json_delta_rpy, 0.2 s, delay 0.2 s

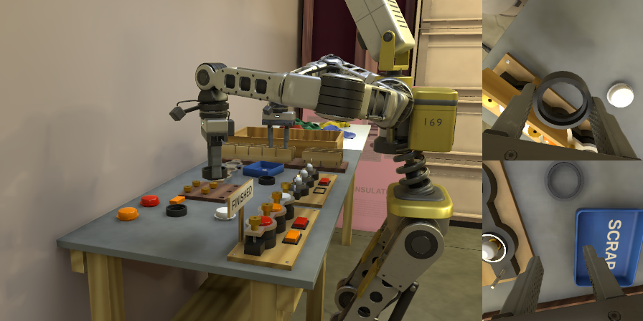R 409 -166 124, 0 1 -100, 100 -2 0, 44. L 420 433 175, -1 0 -100, 49 -87 0, 57. Base. Camera 65 1339 417, 30 -93 -22, -95 -31 0

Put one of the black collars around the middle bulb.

{"right": {"position": {"x": 1.3, "y": 0.2, "z": 0.1}}, "left": {"position": {"x": -12.4, "y": -48.0, "z": -3.4}, "rotation": {"roll": -0.4, "pitch": 0.7, "yaw": 0.0}, "grip": 0.49}}
